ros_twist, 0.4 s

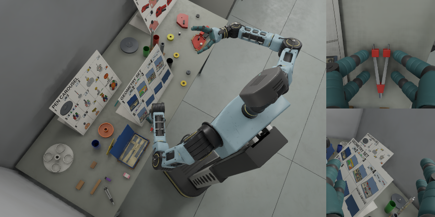R 520 -199 393, 35 93 -8, 86 -29 41, 112, tips 19 -66 131, 19 66 131, -19 66 131, -19 -66 131. L 367 177 17, 0 0 -100, -89 -45 0, 33, tips 18 25 131, 19 -24 131, -19 -25 131, -19 25 131. Base. Camera 50 549 1560, 22 -28 -93, -62 -78 9

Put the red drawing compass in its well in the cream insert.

right_twist: {linear: {x: 0.001, y: 0.000, z: 0.000}, angular: {x: 0.00, y: 0.00, z: 0.00}}
right_gripper: {position: 0.112}
right_thumb: {thumb_x: 0.000, thumb_y: 0.000, thumb_z: 0.000}
right_index: {index_x: 0.000, index_y: 0.000, index_z: 0.000}
right_middle: {middle_x: 0.000, middle_y: 0.000, middle_z: 0.000}
right_ring: {ring_x: 0.000, ring_y: 0.000, ring_z: 0.000}
left_twist: {linear: {x: 0.000, y: 0.000, z: 0.000}, angular: {x: 0.00, y: 0.00, z: 0.00}}
left_gripper: {position: 0.034}
left_thumb: {thumb_x: 0.000, thumb_y: 0.000, thumb_z: 0.000}
left_index: {index_x: 0.000, index_y: 0.000, index_z: 0.000}
left_middle: {middle_x: 0.000, middle_y: 0.000, middle_z: 0.000}
left_ring: {ring_x: 0.000, ring_y: 0.000, ring_z: 0.000}
cmd_vel: {linear: {x: 0.000, y: 0.000}, angular: {z: 0.000}}
